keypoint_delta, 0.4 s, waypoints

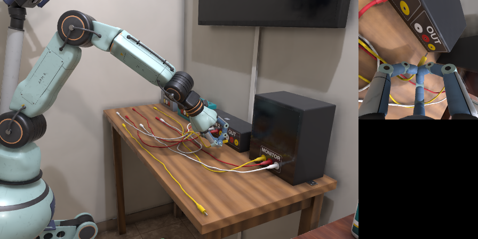R 144 390 935, 57 80 17, 63 -29 -72, 0, tips 0 -9 133, 5 3 131, -6 8 134. Base. Camera 436, 0 31 95, 100 -1 0

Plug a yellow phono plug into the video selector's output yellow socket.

R510513506498501503504498496t500515489i484491486m517486482
